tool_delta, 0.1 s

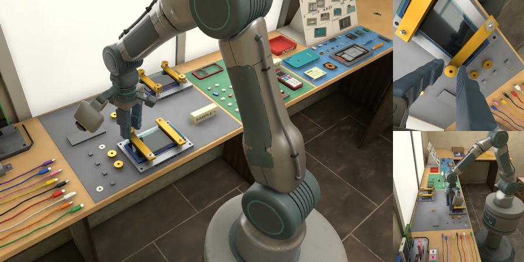R -158 702 728, -3 100 -5, -45 -6 -89, 32. Base. Camera 760, 4 68 73, 100 -6 0

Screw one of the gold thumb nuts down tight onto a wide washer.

R507498500499504441500
